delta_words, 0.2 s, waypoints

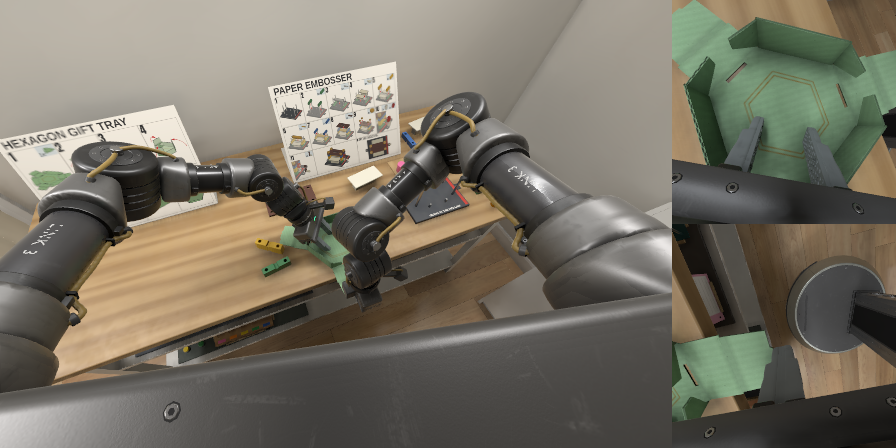R 61 667 195, 1 100 -1, 35 -1 -94, 0. L -25 663 364, 49 87 -8, -18 0 -98, 44. Base. Camera 680, 0 85 53, 100 0 0

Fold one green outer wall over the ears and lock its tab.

R left 3 up 13 away 9 tipaway 1 open 1 L down 7 near 1 tipaway 0 open 1 B500500500
